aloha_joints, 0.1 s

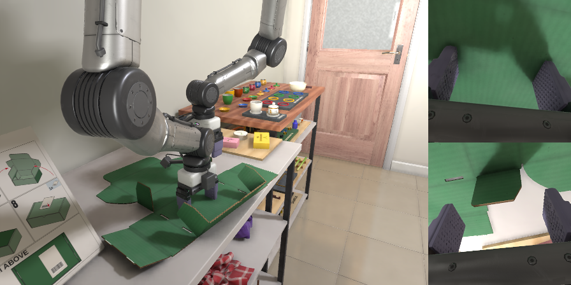R joints 17 26 -89 102 17 -77 -3, 175 -61 95, 0 0 -100, 100 -3 0, 94. L joints -11 22 -69 90 -2 -65 70, 74 81 15, 0 0 -100, -2 -100 0, 90. Torso joints 728. Base. Camera -389 576 457, 59 -72 -37, -78 -63 -1
[-0.188, 0.386, -1.198, 1.564, -0.043, -1.138, 1.220, 0.95, 0.291, 0.456, -1.560, 1.786, 0.301, -1.343, -0.053, 1.00, 0.728, 0.000, 0.000, 0.000]

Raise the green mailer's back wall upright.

[-0.185, 0.377, -1.198, 1.531, -0.045, -1.115, 1.221, 0.95, 0.291, 0.460, -1.560, 1.795, 0.301, -1.348, -0.052, 1.00, 0.727, 0.000, 0.000, 0.000]
